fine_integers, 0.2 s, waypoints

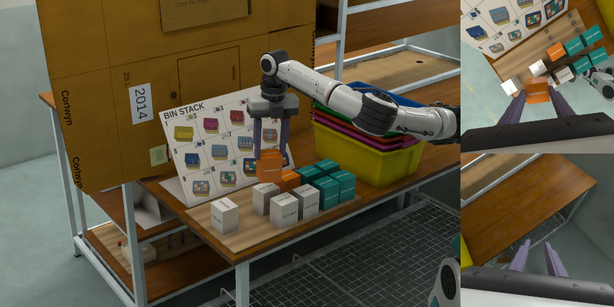R 425 -328 1208, 44 9 -89, -20 -96 -20, 38. L 107 688 1124, 1 4 -100, 13 -99 -4, 59. Base. Camera -1343 894 1869, 89 -6 -45, -8 -100 -2
42483,-32761,120835,-28957,3663,-6633,3782,10739,68850,112397,-30951,-2094,-121,5940,0,0,0

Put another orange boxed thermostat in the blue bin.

42475,-32749,120855,-28934,3657,-6637,3782,15541,64170,114496,-31020,880,-314,5436,1,-2,1
